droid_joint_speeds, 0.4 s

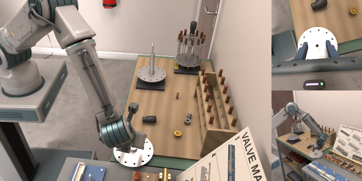R joints 31 49 -10 96 47 62 -146, 520 -215 67, 15 56 -82, 97 -26 0, 50. Torso joints 542. Camera 554 -733 691, -4 79 -61, 100 5 0

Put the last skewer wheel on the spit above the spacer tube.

[0.02, 0.08, 0.02, -0.03, 0.02, -0.04, -0.03, 0.55, 0.000]
